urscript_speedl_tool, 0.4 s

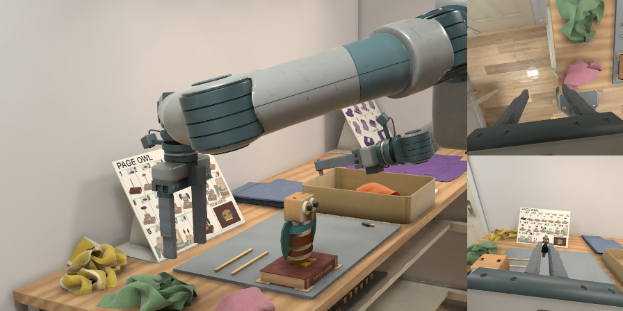R 218 418 1862, -82 26 51, 54 7 84, 17. L -105 451 1343, 1 100 -1, 52 0 85, 88. Base. Camera 680, -1 20 98, 100 3 0

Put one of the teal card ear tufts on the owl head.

speedl(in_tool([-0.028, -0.213, -0.022, 0.01, 0.43, -0.12]), a=5) # right
rq_move(255) # right
speedl(in_tool([0.000, -0.003, 0.001, 0.00, 0.00, 0.00]), a=5) # left
rq_move(80) # left
set_base([0.000, 0.000, 0.000])
